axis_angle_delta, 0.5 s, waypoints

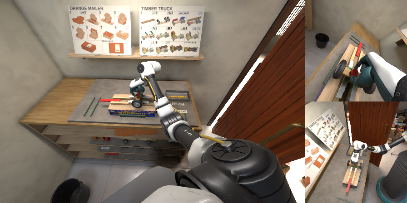R 573 -252 188, 0 -1 -100, 63 78 -1, 13, tips 15 26 124, 15 66 125, 6 43 74, -10 40 65, -21 39 60. Base. Head -33 46. Camera 60 -48 689, 59 -37 -72, -54 -84 0

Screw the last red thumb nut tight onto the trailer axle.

position: 0.0 0.1 0.1; rotation: 0.03 -0.01 1.00 17.0; gripper: 0.0; thumb: 0.1 1.5 -0.4; index: 0.2 -1.5 -0.4; middle: 0.0 0.0 -0.3; ring: 0.0 0.0 -0.3; little: 0.1 0.0 -0.3
base: 0.0 0.0 0.0
